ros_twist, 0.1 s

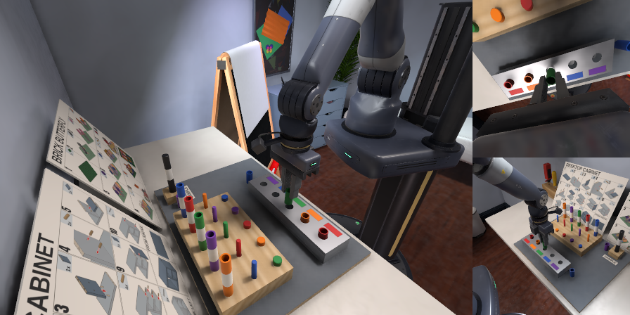R 414 216 99, 0 -1 -100, 34 -94 1, 18. Base. Camera 613 640 471, -14 -84 -52, -98 18 -3

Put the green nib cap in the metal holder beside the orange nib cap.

twist: {linear: {x: -0.007, y: 0.005, z: -0.018}, angular: {x: 0.00, y: 0.00, z: 0.00}}
gripper: {position: 0.000}
cmd_vel: {linear: {x: 0.000, y: 0.000}, angular: {z: 0.00}}
